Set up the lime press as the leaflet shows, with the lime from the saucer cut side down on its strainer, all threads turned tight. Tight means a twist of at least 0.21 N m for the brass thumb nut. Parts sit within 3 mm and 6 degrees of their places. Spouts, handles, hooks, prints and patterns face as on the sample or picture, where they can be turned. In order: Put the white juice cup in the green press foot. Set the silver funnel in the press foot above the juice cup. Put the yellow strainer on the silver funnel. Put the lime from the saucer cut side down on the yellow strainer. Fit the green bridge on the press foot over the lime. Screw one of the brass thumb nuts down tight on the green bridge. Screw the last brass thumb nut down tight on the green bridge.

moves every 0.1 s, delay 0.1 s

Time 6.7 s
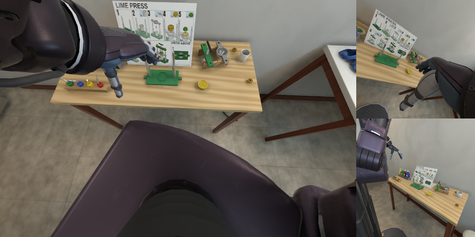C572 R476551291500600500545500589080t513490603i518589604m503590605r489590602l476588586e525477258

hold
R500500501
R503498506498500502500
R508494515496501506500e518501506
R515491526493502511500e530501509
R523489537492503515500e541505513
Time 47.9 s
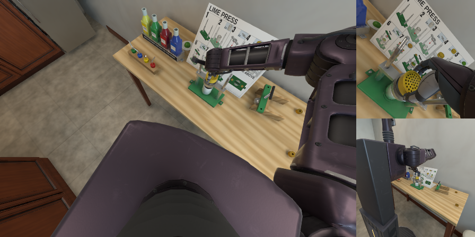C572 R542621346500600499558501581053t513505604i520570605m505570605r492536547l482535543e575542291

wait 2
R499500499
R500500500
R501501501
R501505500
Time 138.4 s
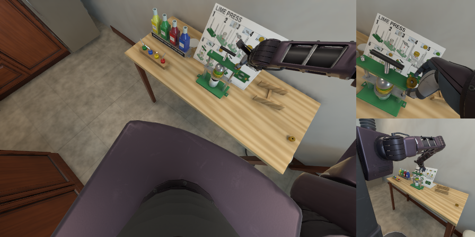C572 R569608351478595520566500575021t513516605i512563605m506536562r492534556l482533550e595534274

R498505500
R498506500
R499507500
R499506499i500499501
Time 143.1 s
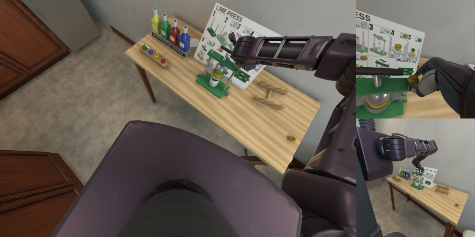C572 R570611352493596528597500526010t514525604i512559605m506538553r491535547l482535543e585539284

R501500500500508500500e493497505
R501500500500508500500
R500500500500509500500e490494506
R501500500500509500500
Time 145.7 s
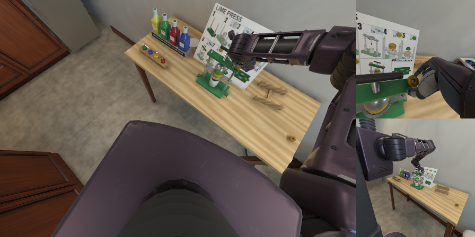C572 R571612352494596529598500520023t512516604i512566605m506537555r492535548l481535544e583537285

R499499499500482500500t500501501m500500505l501498504
R499499499500482500500r500500502
R499499500500482500500m500500502l500500503
R499500500500482500500r500500502
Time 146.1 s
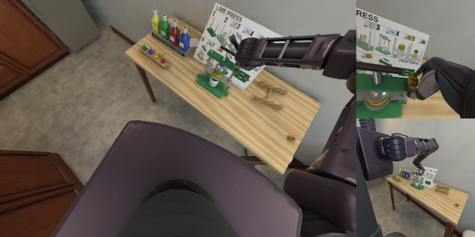C572 R570612352487596526590500544021t512516605i512562605m506537561r492534553l482533548e588535281

R499500500500482500500
R499499500501482500500r500500502e515505486
R499499500501482500500
R500499500500483500500
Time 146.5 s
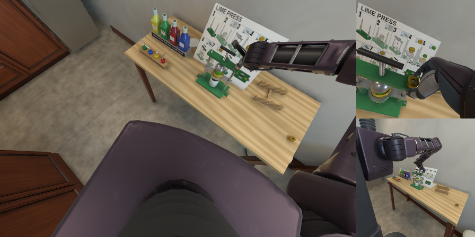C572 R570611352481596522575500566021t512516605i512562605m506536562r492534555l482533550e593536276

R499499500500489500500
R499499500
hold
R499499500500500500500
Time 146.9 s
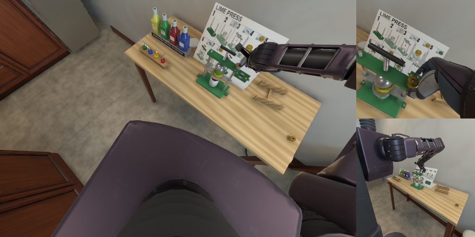C572 R571611352478596520566500575021t512516605i512562605m506536562r492534555l482533550e594536275

hold
hold
Rt500506500i500496501
hold
Ri500495500
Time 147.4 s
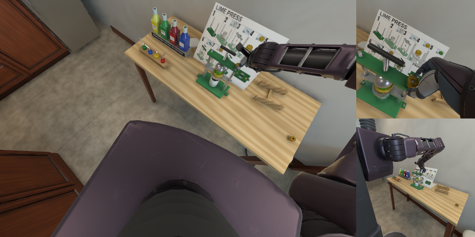C572 R571611353478596519566500575016t512520605i512560606m506536562r492534555l482533550e594536275

Rt500501500i500493500
Ri500495500
Rt502518495i503482495m500500499r500500499l500500499
Rt504534485i506468484m500500498r500500497l501500498
Rt506544475i509459473m500500497
R498499499i508460474l501500498
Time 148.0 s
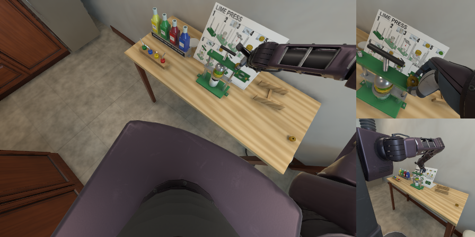C572 R571611352478596519566500575011t512522604i513556606m506536560r492534553l482533549e594536275

R498499499500503500500t507543475i508459473m500500497r500500498l500500498
R499499499500506500500t507542476r500500498
R499499499500509500500t507540477i509457473m500500497r500500498l500500498
R499500500500511500500
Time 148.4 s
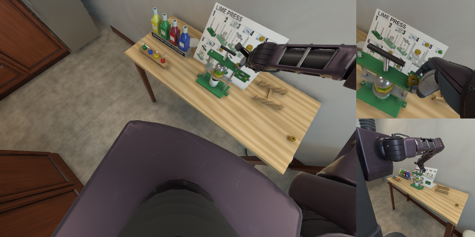C572 R570611352479596521570500572010t511524604i513558605m506536557r492534551l482533546e594536276

R499500499500513500500t509540477m500500497r500500498l501501498
R500499499500513500500
R500500499500514500500
R500500498500514499500t512540477m500501499r500501498l500501499
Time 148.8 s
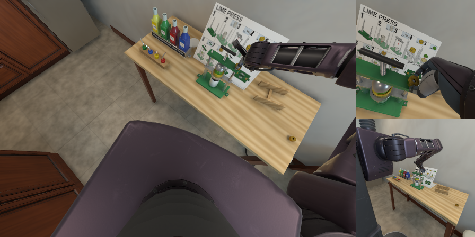C572 R570611352482595524581500559010t507525603i514558605m506536554r492534549l483534544e592537278

R500500498500511499500
R500500498500508500500
R501500498500506500500t516539477m500501499r500501499l499501499
R501500498500505499500
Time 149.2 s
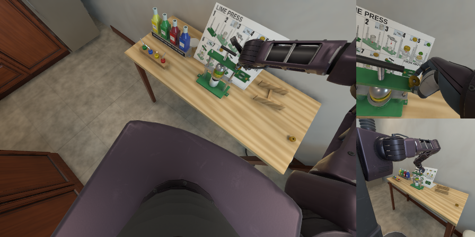C572 R570611352486595526588500547009t505526603i515558605m506537553r492535548l482535543e590538280

R501500498500505499500
R501500498500506500500t518539477
R501500498500506500500
R500499499500500500500t520539476i508457473
